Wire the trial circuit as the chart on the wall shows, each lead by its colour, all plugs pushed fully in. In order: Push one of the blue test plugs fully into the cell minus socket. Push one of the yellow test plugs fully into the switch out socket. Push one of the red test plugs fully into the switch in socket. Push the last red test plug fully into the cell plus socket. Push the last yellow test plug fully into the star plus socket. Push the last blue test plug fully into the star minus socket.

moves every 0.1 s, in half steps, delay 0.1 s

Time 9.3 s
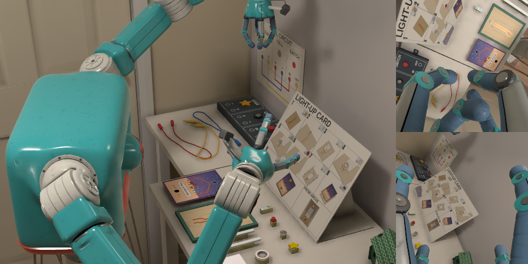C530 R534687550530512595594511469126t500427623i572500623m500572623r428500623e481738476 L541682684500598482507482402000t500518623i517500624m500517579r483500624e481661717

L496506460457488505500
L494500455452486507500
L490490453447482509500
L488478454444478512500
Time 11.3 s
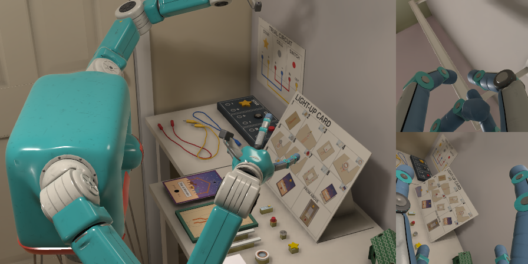C530 R534687550530512595594511469126t500427623i572500623m500572623r428500623e481738476 L548632699565449444574559533000t500518623i517500624m500517579r483500624e446681742

L527538556424502578500e463488502
L528564550423502581500e465490501
L527592545419500586500
L524616542413498590500
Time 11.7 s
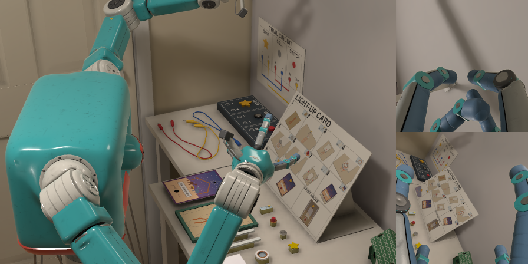C530 R534687550530512595594511469126t500427623i572500623m500572623r428500623e481738476 L555645710590472468524596485000t500518623i517500624m500517579r483500624e438678742

L516632536414492588500
L504636534419486584500
L491630529427482576500
L481624521430480569500
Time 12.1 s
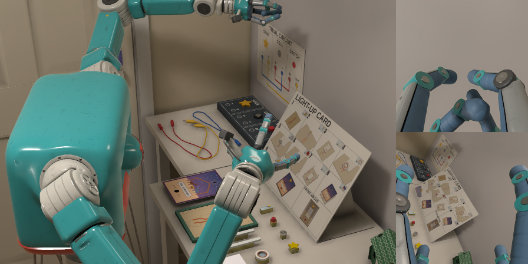C530 R534687550530512595594511469126t500427623i572500623m500572623r428500623e481738476 L557675718597516480475568431000t500518623i517500624m500517579r483500624e434674741

L473614515436476565500
L467602508444476560500
L461590502450474556500
L460578499457476550500
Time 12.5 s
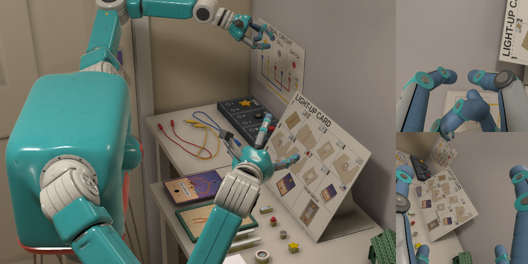C530 R534687550530512595594511469126t500427623i572500623m500572623r428500623e481738476 L550699720585549483470519406000t500518623i517500624m500517579r483500624e433672740

L460564497463478544500e498490495
L463554496468480539500e500488494
L465546495473482535500
L472532495480484524500
